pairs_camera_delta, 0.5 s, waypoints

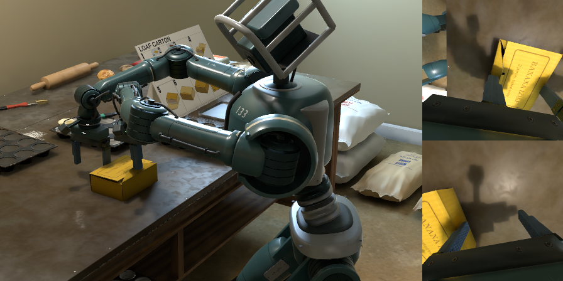R -352 70 1973, -1 93 37, -84 -21 50, 104. L -205 68 1869, 8 94 34, -84 -12 53, 0. Base. Camera 851, 0 -93 -38

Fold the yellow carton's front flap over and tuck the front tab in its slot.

R: position x=+0 y=+3 z=+2 rotation rx=+0.5 ry=-0.2 rz=+0.6 grip=+1 | L: position x=-2 y=+4 z=+3 rotation rx=+0.1 ry=+0.0 rz=+0.1 | base forward=+0 left=+0 turn_left=+0.0
